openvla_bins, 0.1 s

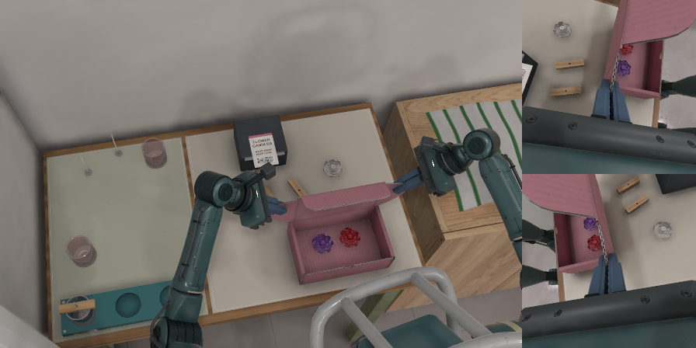R 310 29 1332, -68 43 59, -18 -88 44, 2. L 42 75 1302, 64 22 74, 21 87 -44, 2. Base. Camera 1353, 2 -46 -89

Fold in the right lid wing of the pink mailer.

128 130 127 128 134 140 0 129 130 127 128 122 116 0 128 128 128
